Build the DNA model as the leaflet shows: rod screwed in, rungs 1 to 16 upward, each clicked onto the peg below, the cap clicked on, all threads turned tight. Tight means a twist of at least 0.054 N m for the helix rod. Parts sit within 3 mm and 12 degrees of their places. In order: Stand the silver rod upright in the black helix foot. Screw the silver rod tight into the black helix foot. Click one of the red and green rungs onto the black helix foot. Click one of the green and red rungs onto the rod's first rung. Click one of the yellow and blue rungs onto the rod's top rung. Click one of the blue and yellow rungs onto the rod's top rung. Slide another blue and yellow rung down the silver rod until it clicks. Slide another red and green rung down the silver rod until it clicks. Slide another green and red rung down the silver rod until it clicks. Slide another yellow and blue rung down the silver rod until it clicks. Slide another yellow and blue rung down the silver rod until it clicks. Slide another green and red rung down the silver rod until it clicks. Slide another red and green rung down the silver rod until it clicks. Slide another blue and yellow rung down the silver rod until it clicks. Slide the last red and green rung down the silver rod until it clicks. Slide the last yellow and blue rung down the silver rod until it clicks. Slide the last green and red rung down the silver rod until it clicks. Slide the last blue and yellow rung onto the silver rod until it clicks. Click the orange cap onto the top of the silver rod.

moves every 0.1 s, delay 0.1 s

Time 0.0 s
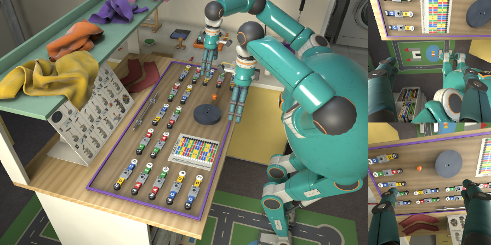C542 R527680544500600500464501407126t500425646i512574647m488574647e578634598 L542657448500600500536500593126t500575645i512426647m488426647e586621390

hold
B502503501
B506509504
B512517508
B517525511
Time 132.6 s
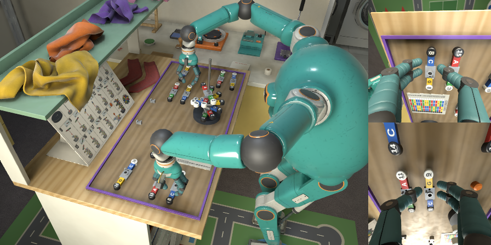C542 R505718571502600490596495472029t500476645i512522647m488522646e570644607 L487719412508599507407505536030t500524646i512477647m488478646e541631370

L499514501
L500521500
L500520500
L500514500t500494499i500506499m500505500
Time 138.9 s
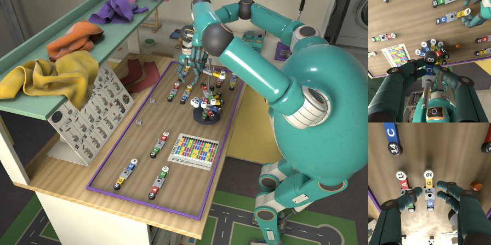C542 R505718571502600490596495472029t500476645i512522647m488522646e570644607 L516674529504599490557505582012t500515645i512486646m488486646e522610460

L500545501
L500531500
L500515500t500484493i500514494m500515494
L500506500t500495498i500505498m500505498
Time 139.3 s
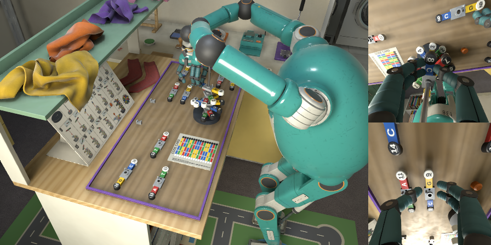C542 R505718571502600490596495472029t500476645i512522647m488522646e570644607 L517693529505599490557505582012t500515645i512486646m488486646e518618462

L500504500t500501500i500499500m500499500
Lt500502500i500498500m500498500
Lt500502500i500497500m500497500
L500500500t500503500i500496500m500496500
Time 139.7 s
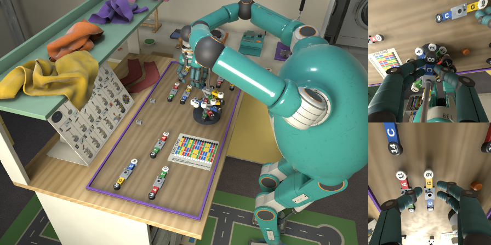C542 R505718571502600490596495472029t500476645i512522647m488522646e570644607 L517695529505599491557505582017t500517645i512484647m488484647e518619462

Lt500506500i500493500m500495500
Lt500504500i500495500
Lt500503500m500497500
R500508500 L500494500
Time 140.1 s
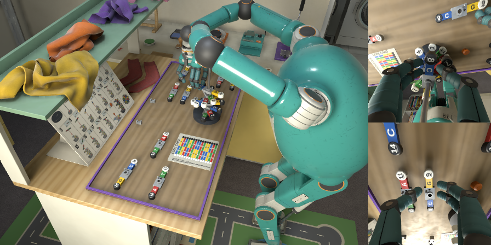C542 R505718571502600490596495472029t500476645i512522647m488522646e570644607 L517695529505599491557505582027t500523645i512479647m488479646e518619462

R500519500 L500486500
R500522500 L501486489499501494500
R500517500t500501500i500497500m500499500 L504493473498504486500
R500512500t500505500i500494500m500495500 L504502474498504486500
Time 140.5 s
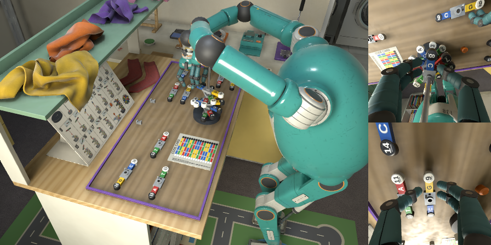C542 R505725571503599490596495472029t500476645i512522647m488522646e570647606 L517691527508599490558504582029t500523645i512478647m488478647e517618460

R499507499 L502509488e496504493
Rt500505500i500494499m500495500 L502513498e499503501
R500501501t500505500i500494499m500495500 L502516499
Rt500505500i500494500m500495500 L501517497
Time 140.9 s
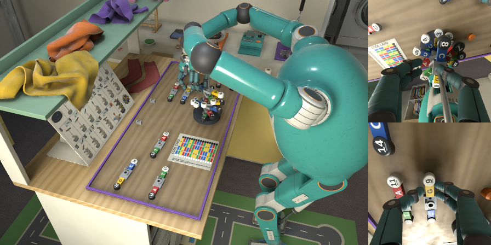C542 R505728570502600490596495472019t500481645i512517647m488518647e569649606 L518692521519597489561497579028t500522644i512478647m488478647e515620454

Rt500499500i500501500m500495500 Lt500505503
Rt500503499i500498499m500498499 Lt500506504
Rt500512495i500491496m500492497 L500514497t500507505
Rt500519492i500486495m500488495 Lt500508505
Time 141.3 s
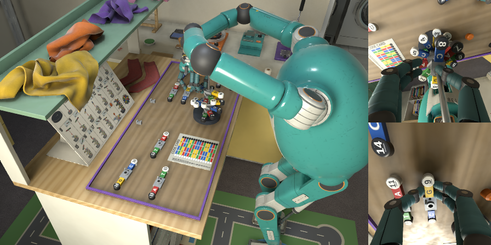C542 R505728571502600490596495472016t500482646i512515647m488515647e569649606 L519693521520597490561495579025t500519642i512478647m488478647e514621454

Ri500487495 Lt500509505
Ri500487495m500487495 Lt500510505
R498499500i500486495 Lt500511505
Rt500517492i500486494m500486494 Lt500511505
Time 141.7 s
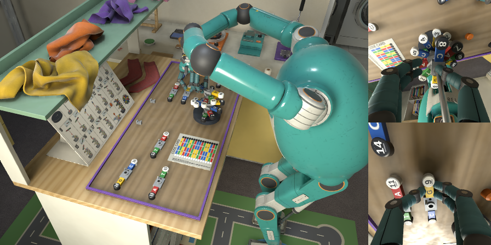C542 R505728571502600490596495472013t500484645i512514646m488515646e569649606 L519692521521597490560495579025t500520644i512478647m488478647e514621454

Rt500518492 Lt500511505
Ri500485494 Lt500512505
hold
R499499501t500519491m500485494 L500513498t500512505
R499494501i500484494 L499502499t500513505
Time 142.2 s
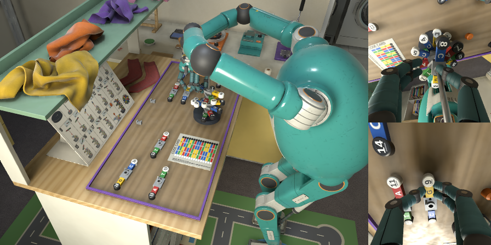C542 R505728570502600490596495472012t500484645i512514646m488514646e569649606 L519692521521597491561495579027t500521645i512478647m488478647e514621453

R500487499500501500500t500520490i500484493 L497493499497501502500
R502477496500504500500m500484493 L496491498498504502500t500510502
R507468492499508500500t500521490i500483493e507480503 L490491492500509502500t500496498
R515460484498514501500m500483493e512476506 L479494481500518502500t500491496
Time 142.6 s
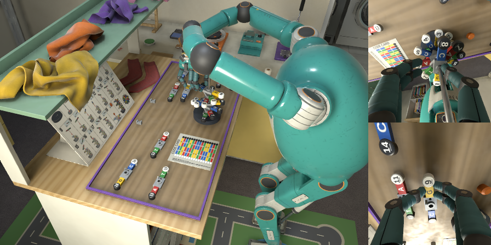C542 R505722570502600490595495469012t500485645i512514646m488514646e570646607 L517690520520597488563497578039t500533650i512478647m488478647e515620454

R520454477497520501500e517473508 L469497473501527503500
R523452472496524501500i500482492e518473507 L464504468501533503500t500495498
R525451470496526501500e517474505 L463512467501534502500
R525451469497527501500e515472501 L465523469502533502500
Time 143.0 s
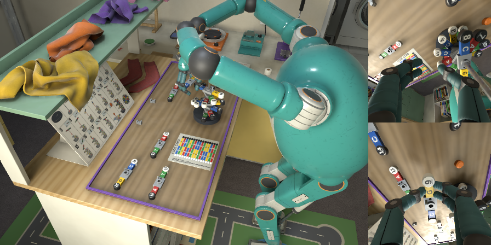C542 R513703560496599487583496444012t500485645i512514646m488514646e577635610 L505689509510598484587499549030t500525646i512478647m488477647e513620445

R525452469497528501500e512471497 L468535471502531501500
R525450468497528502500 L470539473502530501500
R526452468498528501500 L472542473503530501500
R525451468498528501500 L474540474505529502500
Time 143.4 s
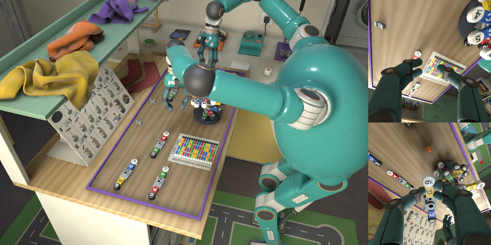C542 R524681547487598486553495415012t500485645i512514646m488514646e583622609 L490702496500599486600500503029t500524646i512478647m488477647e509628434

R524452467498528502500e504466482 L477536476505526501500
R524456465499527503500e502464477 L484526482504519501500
R521463465499523503500e498468474 L490516490503512501500
R513478469499517503500e495476476 L496507496
